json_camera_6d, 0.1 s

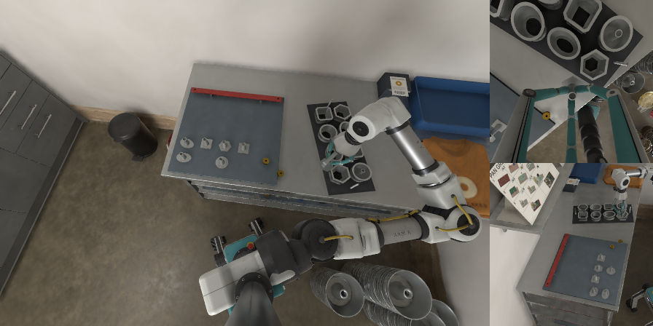R 339 -7 845, 0 36 93, 13 92 -36, 13, tips 0 -10 199, 12 7 199, -13 8 199. Base. Camera 913, -1 -36 -93
{"arm": {"position": [0.339, -0.007, 0.845], "rotation": [0.991, -0.124, 0.052, 0.135, 0.924, -0.358], "gripper": 0.013, "thumb": [0.000, -0.010, 0.199], "index": [0.012, 0.007, 0.199], "middle": [-0.013, 0.008, 0.199]}, "base": [0.000, 0.000, 0.000]}

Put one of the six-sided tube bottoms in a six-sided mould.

{"arm": {"position": [0.405, 0.016, 0.847], "rotation": [0.994, -0.100, 0.033, 0.106, 0.927, -0.360], "gripper": 0.000, "thumb": [0.000, 0.000, 0.196], "index": [-0.001, 0.000, 0.194], "middle": [0.001, 0.000, 0.193]}, "base": [0.000, 0.000, 0.000]}
